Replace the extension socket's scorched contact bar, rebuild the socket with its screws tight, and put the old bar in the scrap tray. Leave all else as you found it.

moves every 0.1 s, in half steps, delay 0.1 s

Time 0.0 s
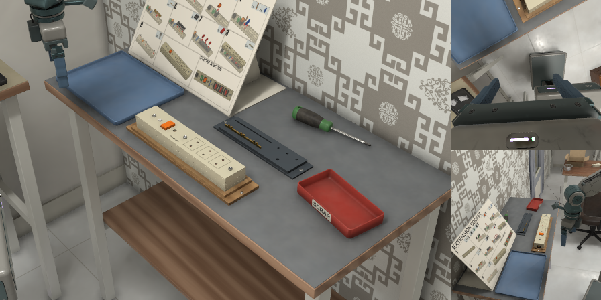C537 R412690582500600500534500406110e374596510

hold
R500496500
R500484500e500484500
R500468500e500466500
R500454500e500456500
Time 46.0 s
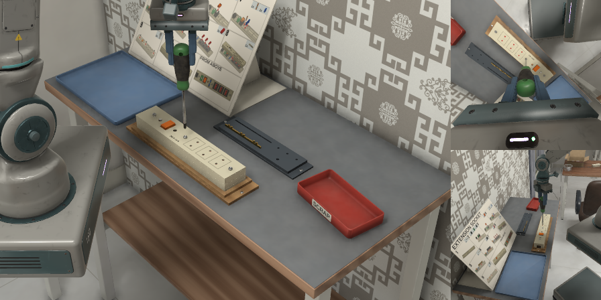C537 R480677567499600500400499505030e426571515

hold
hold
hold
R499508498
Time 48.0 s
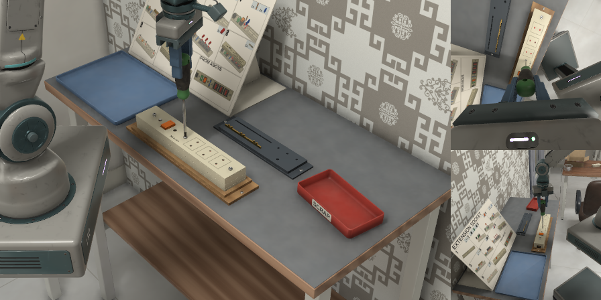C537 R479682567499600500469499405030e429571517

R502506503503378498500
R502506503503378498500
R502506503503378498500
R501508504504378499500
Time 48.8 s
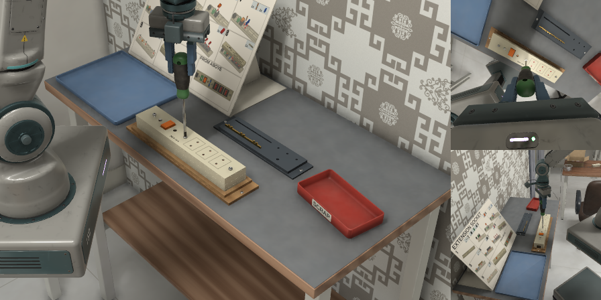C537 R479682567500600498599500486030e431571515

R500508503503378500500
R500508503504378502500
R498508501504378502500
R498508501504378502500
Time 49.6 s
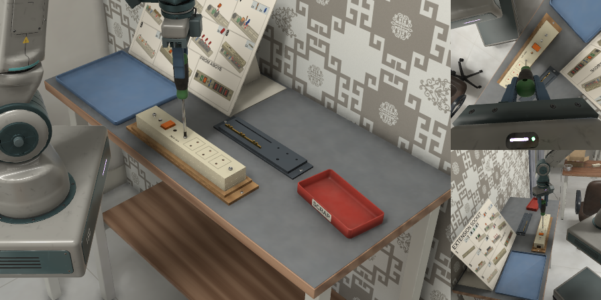C537 R479682567501600499503501600030e432571513

hold
hold
R500496500
R500486497501508502500
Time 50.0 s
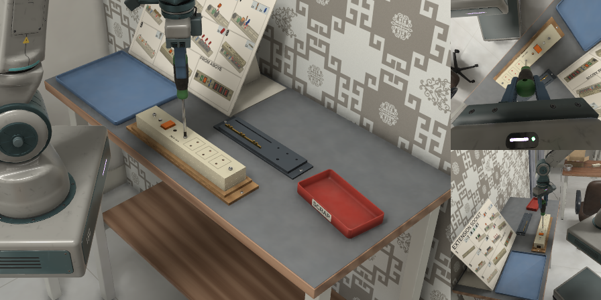C537 R479681567500600499497501600030e432571512

R499486498501548502500
R499492498500592500500
R500498500500616500500
R501500502500620500500
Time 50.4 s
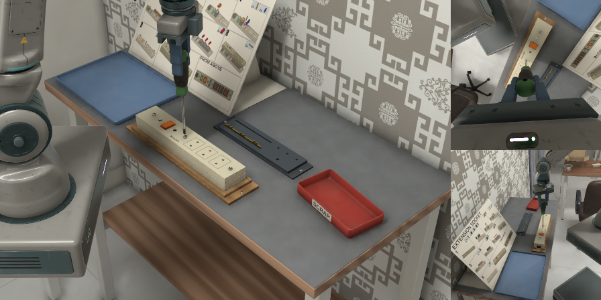C537 R479680567500600500540500592030e431571512

R500500500500620500500
R498500501500620500500
R498500501500620500500
R500500500500620500500
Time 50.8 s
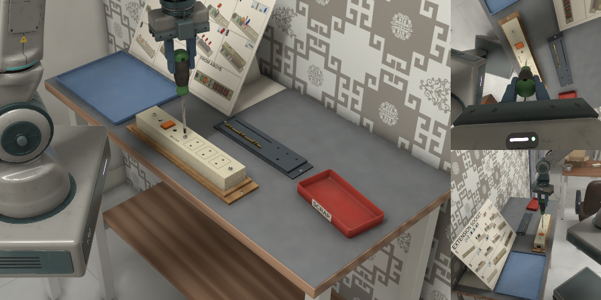C537 R479680567500600500598500518030e430571513

R500498500500620500500
R500498500498622501500
R501500502498622501500
R501500502500620500500
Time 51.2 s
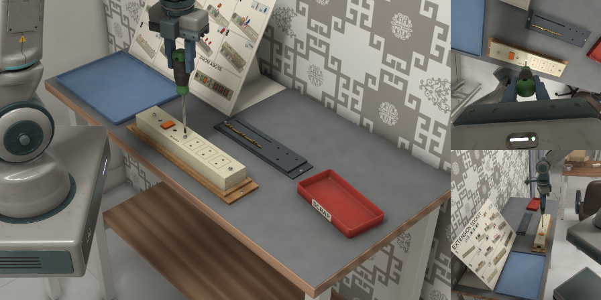C537 R479680567499600500577500436030e429571514

R500500500500620500500
R499500498500620500500
R500500500500622500500
R503500500500622500500
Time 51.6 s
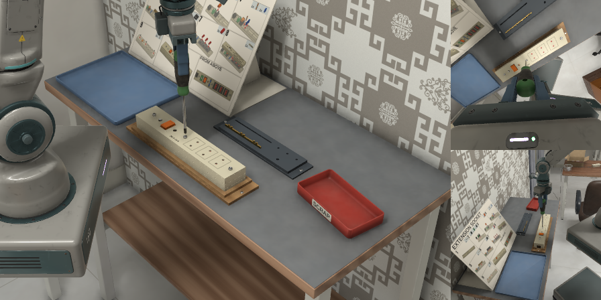C537 R479680567500600500501500400030e429571514

R502498499500620500500
R502498499500620500500
R500500500500620500500
R500500500500620500500
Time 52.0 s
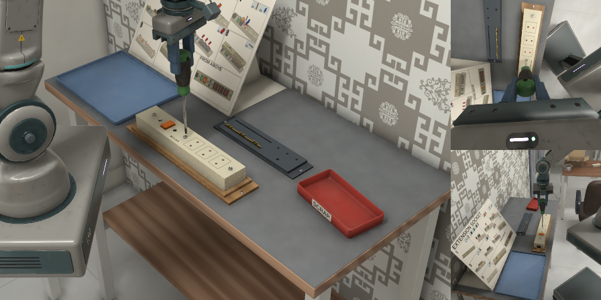C537 R479680567500600501425500434030e428571515

R500502497500622500500
R500506497500614500500
R499512498500572500500
R500514500500520500500
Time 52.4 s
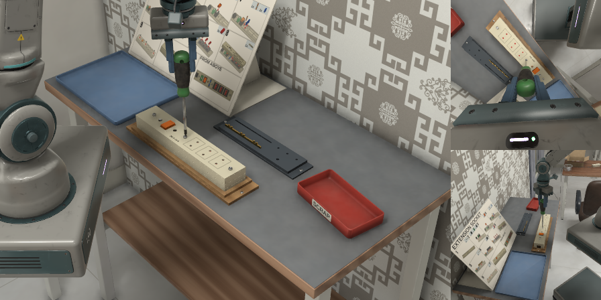C537 R479681567500600500400500499030e428571515

R500510500500458500500
R501506502500408500500
R501506502500382500500
R501506502500378500500
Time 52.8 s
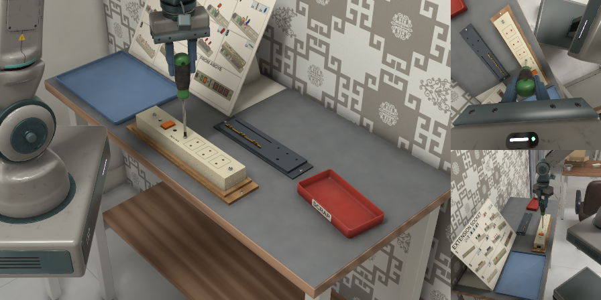C537 R479682567500600500412500453030e429571516

R500506500502378499500
R500506500502376499500
R501506502502376499500
R501506502502376499500
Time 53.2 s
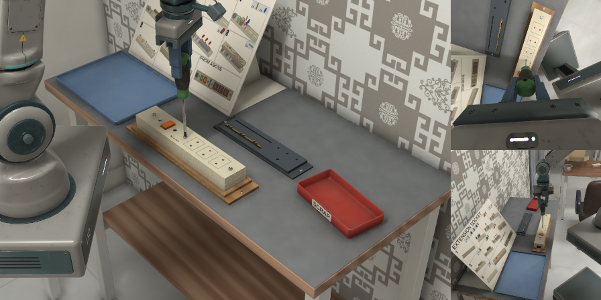C537 R479682567499600500469500405030e430571515

R501506502502376499500
R500506500502376499500
R501506502502378499500
R501506502502378499500
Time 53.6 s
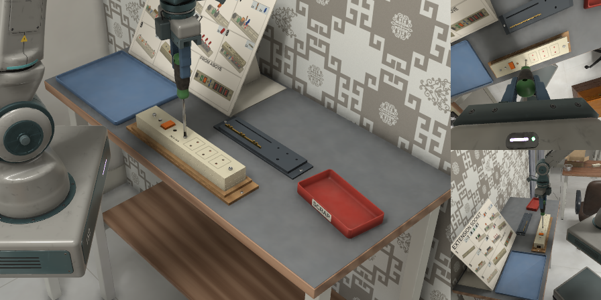C537 R479682567499600499553500415030e431571514

R501506502502376499500
R500506500503376500500
R500506500503376500500
R500506500503376500500
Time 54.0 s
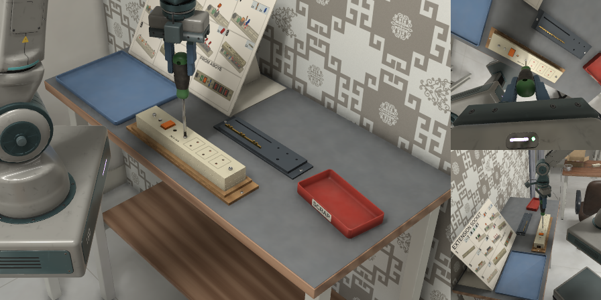C537 R479682567499600499600501496030e432571513

R500506500503376500500
R500506500503378500500
R500506500503378500500e501500502
R501506502500376500500
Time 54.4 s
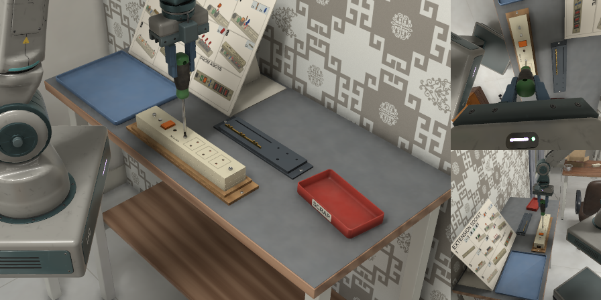C537 R479681567500600500568500574030e432571512

R500506503500376500500
R500506500501384502500
R502506499501426502500
R500506500500470500500
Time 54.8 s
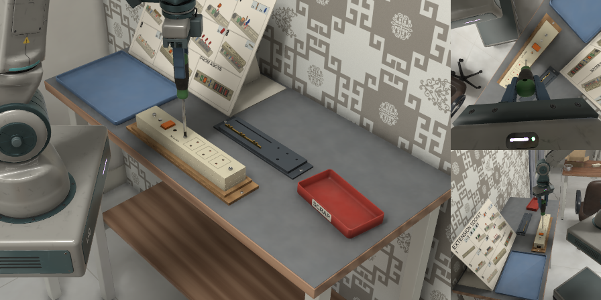C537 R479681567500600500503500600030e433571512

R500506500500492500500
hold
hold
R500496500
